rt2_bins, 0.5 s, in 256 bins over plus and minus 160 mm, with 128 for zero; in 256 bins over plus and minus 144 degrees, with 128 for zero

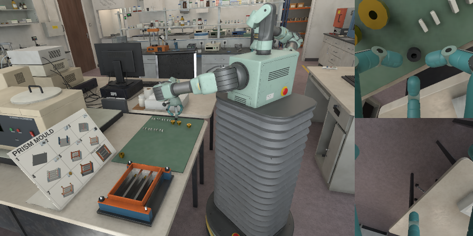R 284 -301 372, 0 0 -100, 72 70 0, 142, tips 0 -82 147, 71 41 147, -71 41 147. L 565 163 38, -1 0 -100, 81 58 -1, 33, tips 0 25 133, 21 -12 132, -21 -12 133. Base. Camera -598 861 692, 76 -47 -44, -55 -84 -6

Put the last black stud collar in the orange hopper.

0 128 128 128 128 128 128 0 128 128 128 128 128 128 128 128 128 127 128 111 128 128 128 196 128 128 128 128 128 128 128 128 128 128 128 128
